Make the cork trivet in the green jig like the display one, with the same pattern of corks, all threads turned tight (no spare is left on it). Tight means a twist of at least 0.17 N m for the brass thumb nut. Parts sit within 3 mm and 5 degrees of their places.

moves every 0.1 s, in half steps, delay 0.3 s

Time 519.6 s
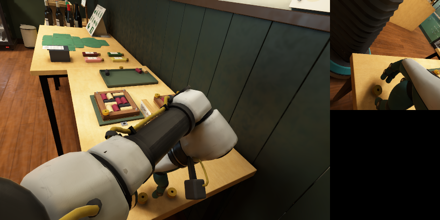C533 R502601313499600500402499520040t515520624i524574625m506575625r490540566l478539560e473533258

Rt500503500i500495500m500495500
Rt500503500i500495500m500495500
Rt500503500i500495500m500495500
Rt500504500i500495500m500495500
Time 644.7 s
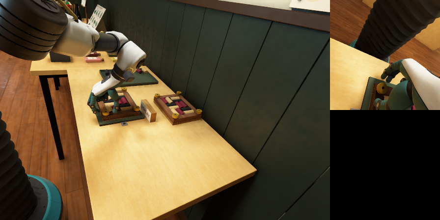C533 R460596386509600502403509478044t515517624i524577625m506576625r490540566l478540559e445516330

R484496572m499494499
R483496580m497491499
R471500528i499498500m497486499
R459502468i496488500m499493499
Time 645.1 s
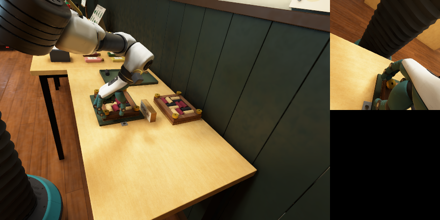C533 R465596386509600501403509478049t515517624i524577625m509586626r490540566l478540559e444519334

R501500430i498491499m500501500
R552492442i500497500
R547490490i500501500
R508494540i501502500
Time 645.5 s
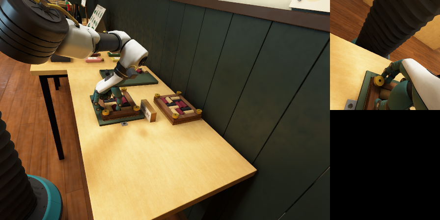C533 R460597388510600501403510478043t515517624i523576626m506573625r490540566l478540559e445516330

R484496575
R479496584m498495499
R462500542m494486499
R448502485m496481498
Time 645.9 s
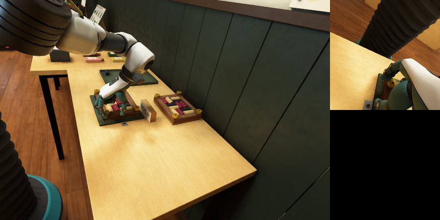C533 R467596384509600500403509478047t515517624i524576625m511582626r490540566l478540559e444519334

R494500445i494490500m498493499
R553492443i498497500m499501500
R557490485i499500500m500504501
R519494534i501501500m501496499
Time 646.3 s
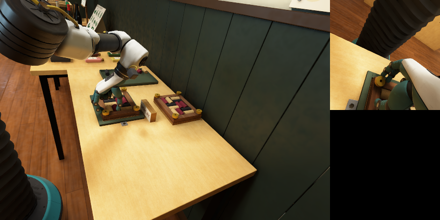C533 R460597388510600501403510477043t515517624i524577625m506573625r490540566l478540559e444517330

R489498572m500489498
R487496583m498484498
R470498548m496479497
R443502512m496474496
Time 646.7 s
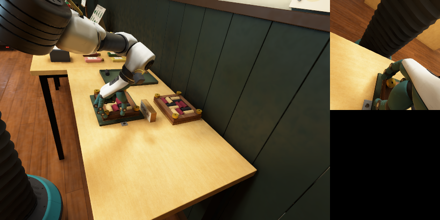C533 R467596385509600501403509478051t515517624i523576625m510590626r490540566l478540559e444519335

R447502489i490496500m498476495
R481498473m500497500
R501496480i499499500m501507502
Rm501509503
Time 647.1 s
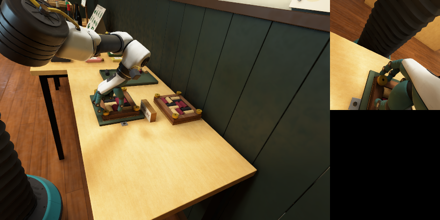C533 R462596390509600502403509477045t515517624i527580626m506574624r490540566l478540559e442522335

Ri501501500
hold
Rm500501500
hold
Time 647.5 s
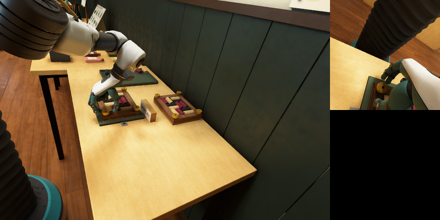C533 R460597387509600502403510478043t515517624i523576625m506575625r490540566l478540559e444517330

hold
R496498499
hold
hold
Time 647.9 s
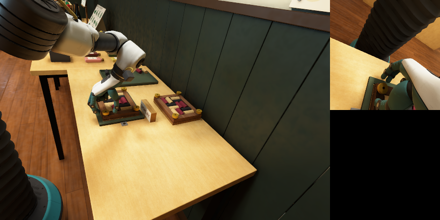C533 R460597387509600502403510478044t515517624i523577625m506576625r490540566l478540559e444517330

hold
hold
hold
hold
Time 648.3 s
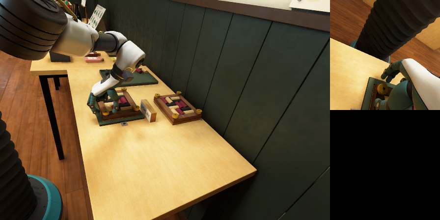C533 R460597387509600502403510479044t515517624i523577625m506576625r490540566l478540559e444517330

hold
hold
hold
hold
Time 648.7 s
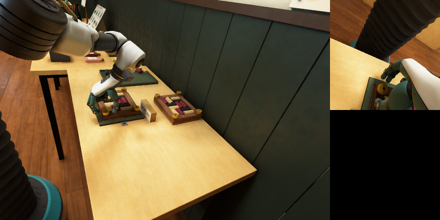C533 R460597387509600502403510478044t515517624i523577625m506576625r490540566l478540559e444517330

hold
hold
hold
hold
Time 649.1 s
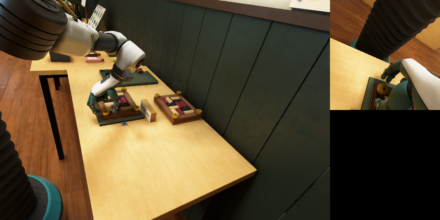C533 R460597387509600502403510478044t515517624i523577625m506576625r490540566l478540559e444517330

hold
R497496503
R503496503500500503500
R537494484
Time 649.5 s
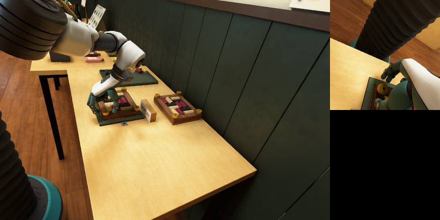C533 R460597387509600502403510478044t515517624i523577625m506576625r490540566l478540559e444517330

R565492469
R545492496
R510494537m500492499
R488496573m499486498
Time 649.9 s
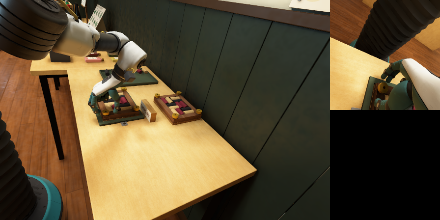C533 R464596385508600502403508479046t515517624i524577625m506580626r490540566l478540559e446515331

R487496581m497482498
R467498545m496477497
R440502510i494497500m498474496
R449500486i491491500m499480495
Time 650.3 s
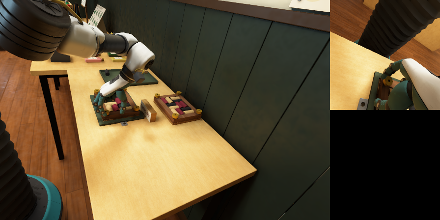C533 R466596388507600500403507477053t515517624i528578626m509592627r490540566l478540559e442522339

R480498470i497495499m500502500
R502496478i499499500m501509502
Ri500501500
Rm500505501
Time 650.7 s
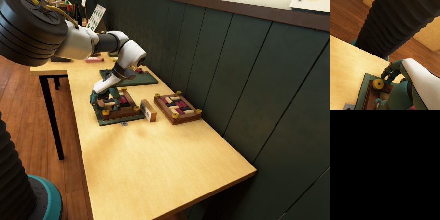C533 R459597390508600501403508477040t515517624i525577626m506567623r490540566l478540559e442521333

hold
hold
hold
hold
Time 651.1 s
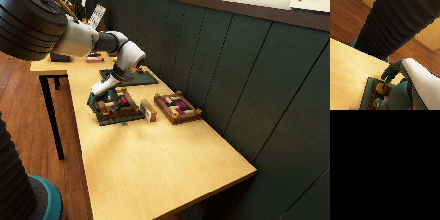C533 R459597387508600502403508478044t515517624i524576625m506575625r490540566l478540559e444518331

hold
hold
hold
hold
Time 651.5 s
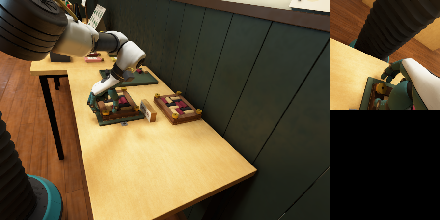C533 R459597387508600502403508478044t515517624i524576625m506576625r490540566l478540559e444518331

hold
hold
hold
hold
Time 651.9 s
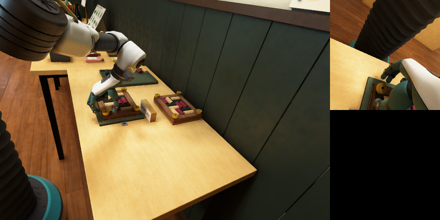C533 R459597387508600502403508479044t515517624i524576625m506576625r490540566l478540559e444518331

hold
hold
R496472502t500494500i500506500m500506500
R489450507
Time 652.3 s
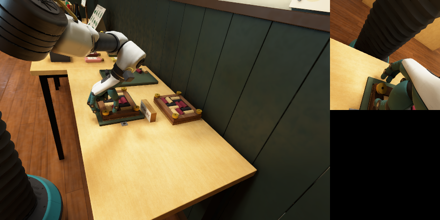C533 R459597387508600502403508478044t515517624i524576625m506576625r490540566l478540559e444518331

R464438522
R432446537499500504500
R404454555499500507500
R391462565499500507500
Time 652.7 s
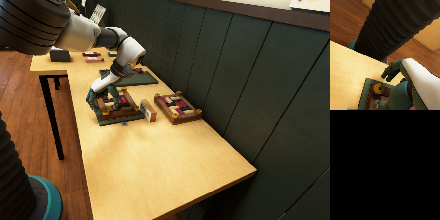C533 R458591388508600502403509478054t515512624i524581625m506581625r490540566l478540559e448511329

R384466570498500506500
R385466568498500506500
R391468565499500507500
R406472556
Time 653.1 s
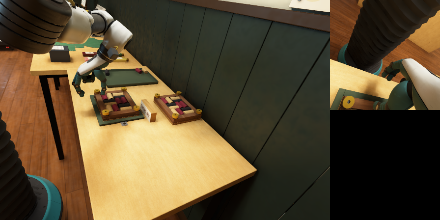C533 R440582399505600501403505478056t515511624i524582625m506582625r490540566l478540559e442521333

R439482535499500504500
hold
hold
hold
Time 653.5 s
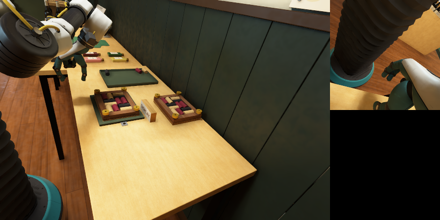C533 R421577410501600501402501478056t515511624i524582625m506582625r490540566l478540559e431533341

hold
hold
hold
hold
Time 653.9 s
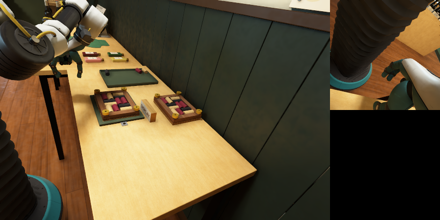C533 R418577411500600500402500478056t515511624i524582625m506582625r490540566l478540559e429536343

hold
R499498502
hold
hold
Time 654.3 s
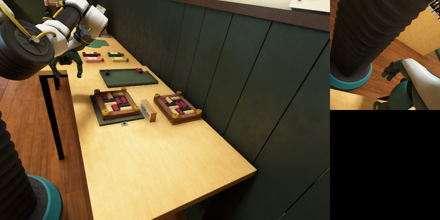C533 R418577411500600500402500478056t515511624i524582625m506582625r490540566l478540559e429536343

hold
hold
hold
hold
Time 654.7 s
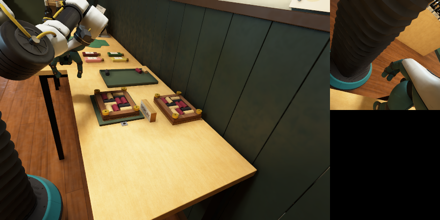C533 R418577411500600500402500478056t515511624i524582625m506582625r490540566l478540559e428536343

hold
hold
hold
hold
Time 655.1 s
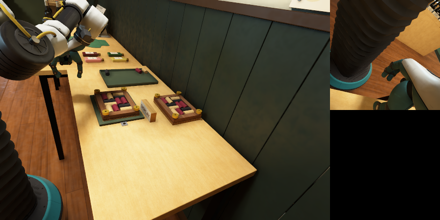C533 R418577411500600500402500478056t515511624i524582625m506582625r490540566l478540559e428536343

hold
hold
hold
hold
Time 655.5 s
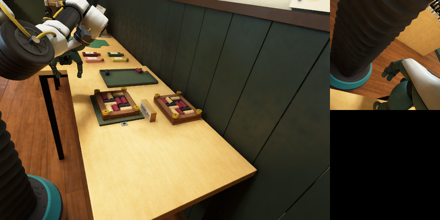C533 R418577411500600500402500478056t515511624i524582625m506582625r490540566l478540559e428536343

hold
hold
hold
hold
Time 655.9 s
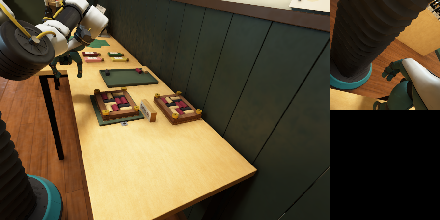C533 R418577411500600500402500478056t515511624i524582625m506582625r490540566l478540559e428536343

hold
hold
hold
hold
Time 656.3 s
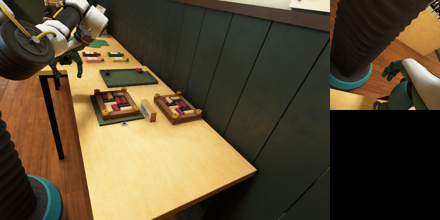C533 R418577411500600500402500478056t515511624i524582625m506582625r490540566l478540559e428536343

hold
hold
hold
hold
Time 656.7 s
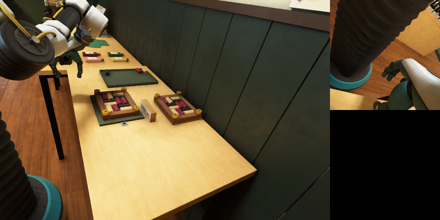C533 R418577411500600500402500478056t515511624i524582625m506582625r490540566l478540559e428536343

hold
hold
hold
hold
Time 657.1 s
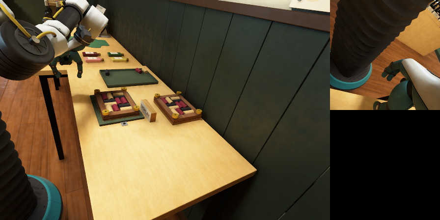C533 R418577411500600500402500478056t515511624i524582625m506582625r490540566l478540559e428536343

hold
hold
hold
hold
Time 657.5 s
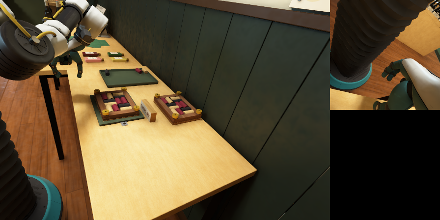C533 R418577411500600500402500478056t515511624i524582625m506582625r490540566l478540559e428536343

hold
hold
hold
hold
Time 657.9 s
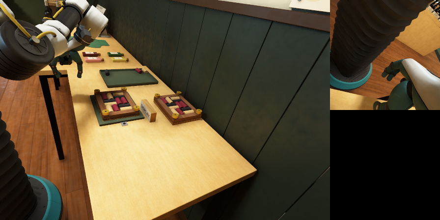C533 R418577411500600500402500478056t515511624i524582625m506582625r490540566l478540559e428536343

hold
hold
hold
hold
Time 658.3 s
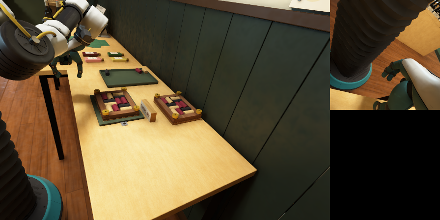C533 R418577411500600500402500478056t515511624i524582625m506582625r490540566l478540559e428536343

hold
hold
hold
hold
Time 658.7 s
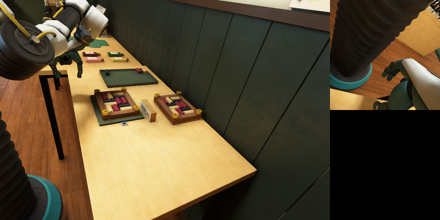C533 R418577411500600500402500478056t515511624i524582625m506582625r490540566l478540559e428536343

done
